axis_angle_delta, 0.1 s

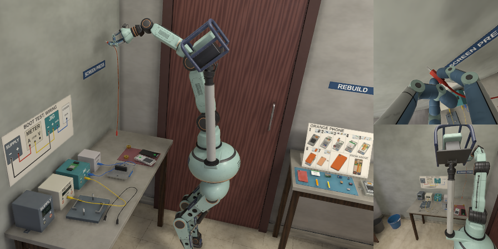R 621 -5 1520, 85 29 -44, -42 -14 -90, 16, tips 0 25 106, 12 4 144, -9 2 142. Base. Camera -255 1909 2006, 17 -88 -43, -97 -22 8

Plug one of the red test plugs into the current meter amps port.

position: -2.9 -2.3 1.4; rotation: -0.17 -0.41 -0.89 1.1; gripper: 0.1; thumb: 0.0 0.0 0.1; index: -1.2 -0.2 -0.6; middle: 1.1 -0.1 -0.6
base: 0.0 0.0 0.0
